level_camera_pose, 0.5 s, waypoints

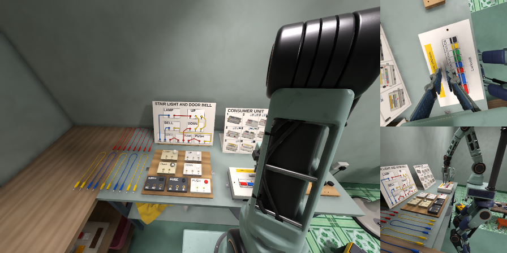R 344 592 339, 12 99 3, -5 4 -100, 15. Base. Camera 696, 0 65 76, 100 0 0
R586648335512599503495504400015 B500500500

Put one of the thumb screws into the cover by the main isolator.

R611641333510600502494502400023
